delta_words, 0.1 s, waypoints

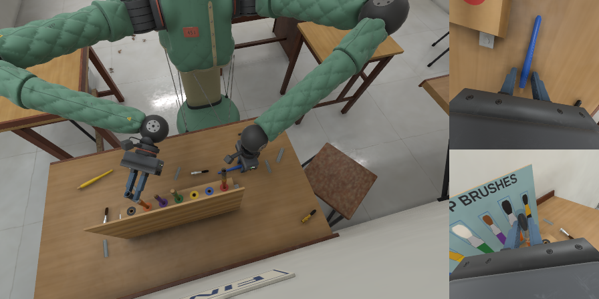R -275 619 165, -26 28 -93, -96 0 27, 18. L 65 793 329, -13 99 -4, -29 0 96, 31. Base. Camera 807, 0 89 45, 100 0 0

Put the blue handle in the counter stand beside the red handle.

R down 1 tipaway 0 close 2 L right 0 tipaway 0 B500500500
